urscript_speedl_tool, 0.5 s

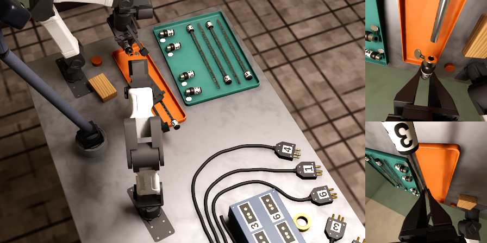R -62 1458 1073, 14 76 63, -78 48 -41, 9. L -180 1458 1301, -12 95 28, -89 2 -45, 22. Camera 2376, 1 83 56, 100 -1 0

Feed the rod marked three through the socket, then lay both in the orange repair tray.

speedl(in_tool([-0.007, 0.012, -0.003, 0.00, 0.00, 0.01]), a=5) # right
rq_move(255) # right
speedl(in_tool([0.000, 0.000, 0.000, 0.00, 0.00, 0.00]), a=5) # left
rq_move(213) # left
